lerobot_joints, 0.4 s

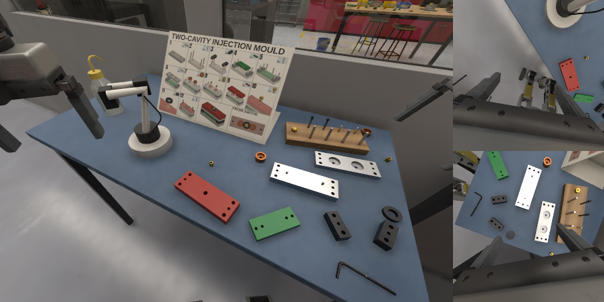R joints 32 100 -21 106 -61 86 -82, 351 -399 1029, 13 35 -93, 98 7 16, 110. L joints 120 62 -94 118 -67 103 -111, 350 250 1071, 0 0 -100, 20 -98 0, 110. Torso joints 378. Base. Camera 121 -5 1253, 70 -5 -71, -6 -100 0
{"right_j1.pos": 31.7, "right_j2.pos": 99.7, "right_j3.pos": -20.8, "right_j4.pos": 106.5, "right_j5.pos": -60.6, "right_j6.pos": 86.3, "right_j7.pos": -82.0, "right_grip.pos": 100, "left_j1.pos": 120.0, "left_j2.pos": 62.3, "left_j3.pos": -94.4, "left_j4.pos": 118.1, "left_j5.pos": -66.9, "left_j6.pos": 102.9, "left_j7.pos": -110.8, "left_grip.pos": 100, "t1.pos": 377.7, "forward.pos": 0.0, "left.pos": 0.0, "turn_left.pos": 0.0}

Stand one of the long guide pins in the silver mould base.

{"right_j1.pos": 39.7, "right_j2.pos": 89.5, "right_j3.pos": -30.5, "right_j4.pos": 104.7, "right_j5.pos": -62.8, "right_j6.pos": 86.2, "right_j7.pos": -59.9, "right_grip.pos": 100, "left_j1.pos": 119.9, "left_j2.pos": 62.3, "left_j3.pos": -94.4, "left_j4.pos": 118.2, "left_j5.pos": -67.1, "left_j6.pos": 102.8, "left_j7.pos": -110.8, "left_grip.pos": 100, "t1.pos": 379.3, "forward.pos": -0.1, "left.pos": 0.0, "turn_left.pos": 0.0}
